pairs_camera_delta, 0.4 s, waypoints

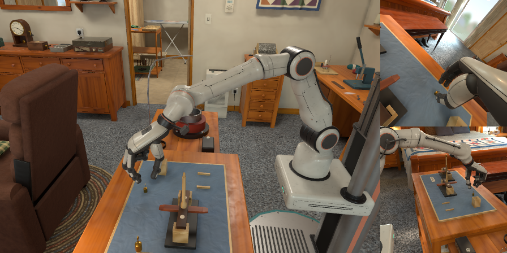R -154 170 909, -1 91 41, -97 9 -22, 32, tips 21 40 177, 34 93 178, 9 93 178, -14 57 93, -30 56 84. Camera 1508, 2 -88 -47

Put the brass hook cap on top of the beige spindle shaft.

position x=-4 y=+2 z=+5 rotation rx=+3.3 ry=-0.3 rz=+0.7 grip=-1 thumb thumb_x=+0 thumb_y=+0 thumb_z=+0 index index_x=+0 index_y=+0 index_z=+0 middle middle_x=+0 middle_y=+0 middle_z=+0 ring ring_x=+0 ring_y=+0 ring_z=+0 little little_x=+0 little_y=+1 little_z=-1
